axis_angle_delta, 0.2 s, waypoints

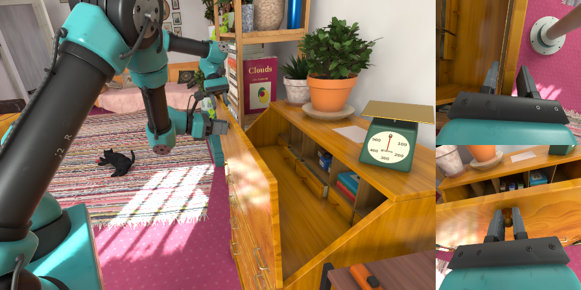R 604 63 1020, 90 -37 -23, -38 -93 -1, 18. L 714 254 1035, -17 -55 -82, -92 38 -6, 36. Camera 220 -561 1307, 45 78 -43, 85 -53 -7

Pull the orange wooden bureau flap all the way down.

right position: 0.0 0.0 -0.2; rotation: 0.05 0.96 -0.27 0.5; gripper: 1.5
left position: 0.0 -0.4 -0.6; rotation: -0.41 0.32 0.85 0.5; gripper: 1.4
